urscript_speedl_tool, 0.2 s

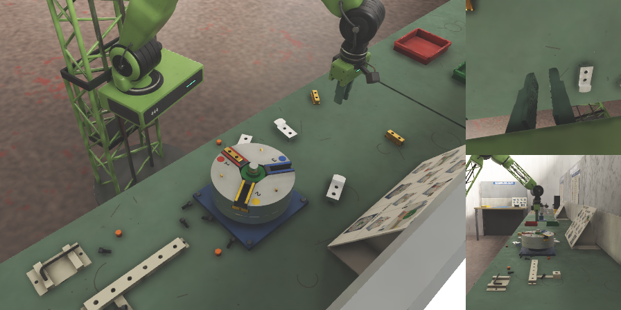R 314 705 897, 0 100 0, -70 0 -71, 18. Base. Camera 838, 2 72 70, 100 -2 0

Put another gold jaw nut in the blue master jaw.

speedl(in_tool([0.000, 0.000, 0.000, 0.00, 0.00, 0.00]), a=5)
rq_move(211)
set_base([0.013, 0.038, 0.11])
